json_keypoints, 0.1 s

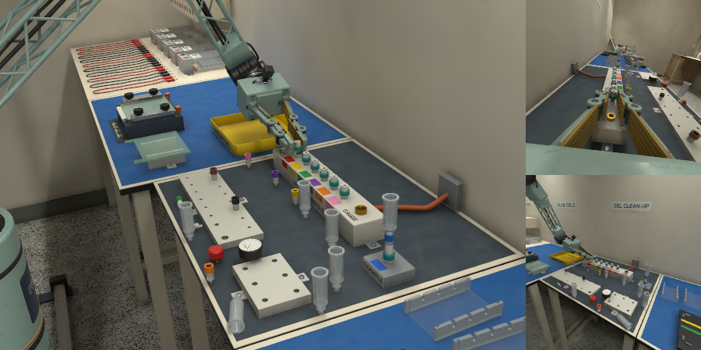R 778 -59 83, 0 -96 -27, -100 0 0, 18. Base. Camera 307 -1204 600, 29 85 -44, 93 -35 -7
{"arm": {"points": [777.9, 57.0, 115.0, 797.4, -58.5, 82.6, 759.2, -58.6, 82.5]}, "base": [0.0, 0.0, 0.000]}

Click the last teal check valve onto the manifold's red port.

{"arm": {"points": [777.7, 57.0, 109.9, 788.3, -58.4, 77.3, 768.3, -58.5, 77.2]}, "base": [0.0, -0.1, 0.000]}
